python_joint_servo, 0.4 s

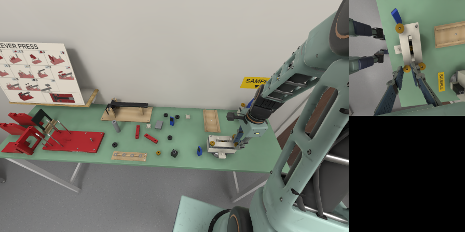R joints -3 20 -8 129 5 32 63, 393 -24 120, -1 0 -100, 95 32 -1, 25. Torso joints 430. Base. Camera -7 157 712, 61 18 -77, 29 -96 0
arm.servo_j([-0.056, 0.351, -0.134, 2.248, 0.087, 0.553, 1.095])
arm.gripper.move(0.025)
torso.move(0.430)
base.move(0.000, 0.000, 0.000)

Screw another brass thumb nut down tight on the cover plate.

arm.servo_j([0.145, 0.350, 0.088, 2.248, -0.056, 0.552, 0.258])
